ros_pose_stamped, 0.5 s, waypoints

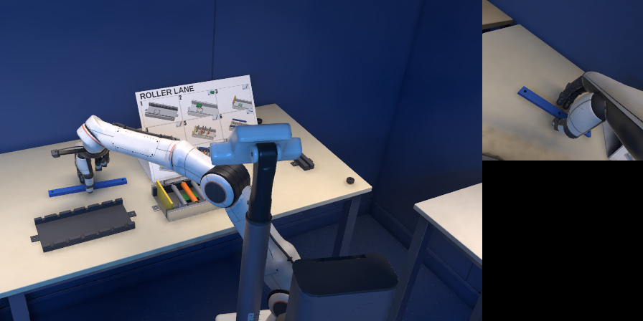R 592 547 24, 1 0 -100, 98 22 1, 34, tips 22 39 176, 34 94 178, 9 95 178, -14 57 94, -30 55 85. Base. Camera -850 386 1054, 81 -19 -55, -18 -98 7
pose: {position: {x: 0.5919, y: 0.5472, z: 0.0236}, orientation: {x: 0.626, y: 0.780, z: 0.004, w: 0.003}}
gripper: {position: 0.0337}
thumb: {thumb_x: 0.0215, thumb_y: 0.0393, thumb_z: 0.1763}
index: {index_x: 0.0337, index_y: 0.0941, index_z: 0.1779}
middle: {middle_x: 0.0090, middle_y: 0.0945, middle_z: 0.1776}
ring: {ring_x: -0.0138, ring_y: 0.0572, ring_z: 0.0939}
little: {little_x: -0.0298, little_y: 0.0555, little_z: 0.0847}
base: {forward: 0.0000, left: 0.0000, turn_left: 0.000}

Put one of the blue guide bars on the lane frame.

pose: {position: {x: 0.5921, y: 0.5476, z: 0.0203}, orientation: {x: 0.626, y: 0.780, z: 0.004, w: 0.003}}
gripper: {position: 0.0247}
thumb: {thumb_x: 0.0213, thumb_y: 0.0431, thumb_z: 0.1762}
index: {index_x: 0.0337, index_y: 0.0881, index_z: 0.1779}
middle: {middle_x: 0.0090, middle_y: 0.0889, middle_z: 0.1776}
ring: {ring_x: -0.0140, ring_y: 0.0579, ring_z: 0.0939}
little: {little_x: -0.0295, little_y: 0.0555, little_z: 0.0849}
base: {forward: -0.0001, left: 0.0000, turn_left: 0.000}
